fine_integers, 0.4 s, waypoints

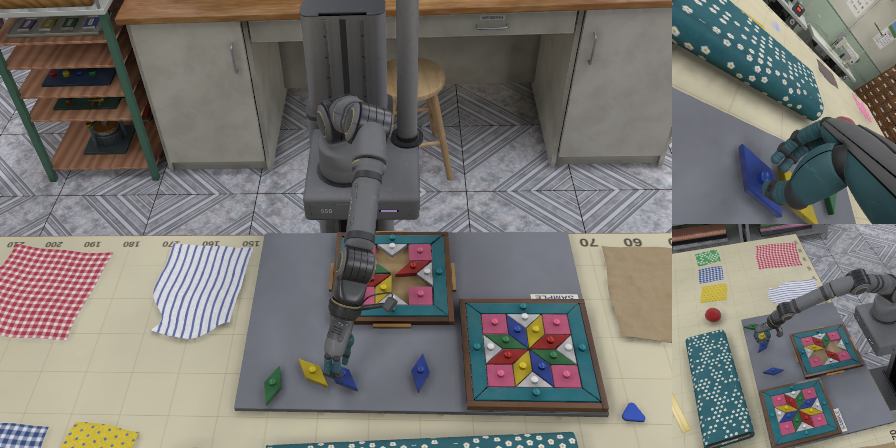R 668 26 52, 0 0 -100, 90 -44 0, 18, tips 12 24 104, 20 55 105, 6 55 105. Base. Camera 1477 152 1270, -70 -9 -71, -6 100 -7
66762,2583,5162,26609,16683,55,1836,1246,2394,10450,1996,5475,10532,590,5506,10537,0,0,0

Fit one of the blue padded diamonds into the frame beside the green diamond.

66720,2605,3630,26686,16484,6,1870,1242,2405,10450,1968,5509,10510,591,5498,10540,38,30,-4
